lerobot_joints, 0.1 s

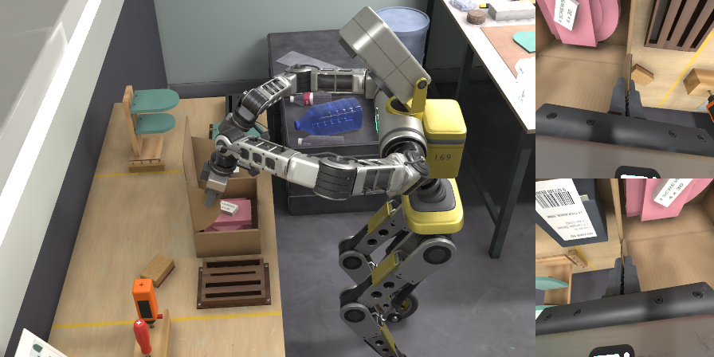R joints 86 10 -73 83 55 -84 53, 575 29 186, 57 15 -80, -26 97 0, 2. L joints 127 42 -124 85 106 -69 35, 563 262 213, 35 -1 -94, 2 100 0, 2. Torso joints 354. Base. Camera 277 1446 1277, 8 -77 -64, -100 -7 -4
{"right_j1.pos": 86.5, "right_j2.pos": 10.5, "right_j3.pos": -72.6, "right_j4.pos": 82.6, "right_j5.pos": 54.6, "right_j6.pos": -84.5, "right_j7.pos": 53.0, "right_grip.pos": 2, "left_j1.pos": 127.2, "left_j2.pos": 42.2, "left_j3.pos": -123.9, "left_j4.pos": 85.2, "left_j5.pos": 105.5, "left_j6.pos": -68.8, "left_j7.pos": 35.1, "left_grip.pos": 2, "t1.pos": 354.5, "forward.pos": 0.0, "left.pos": 0.0, "turn_left.pos": 0.0}

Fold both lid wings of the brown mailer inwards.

{"right_j1.pos": 87.3, "right_j2.pos": 6.7, "right_j3.pos": -73.7, "right_j4.pos": 80.0, "right_j5.pos": 52.2, "right_j6.pos": -88.1, "right_j7.pos": 60.4, "right_grip.pos": 0, "left_j1.pos": 126.4, "left_j2.pos": 40.6, "left_j3.pos": -122.7, "left_j4.pos": 85.6, "left_j5.pos": 103.1, "left_j6.pos": -70.7, "left_j7.pos": 45.0, "left_grip.pos": 0, "t1.pos": 354.4, "forward.pos": 0.1, "left.pos": 0.0, "turn_left.pos": 0.0}
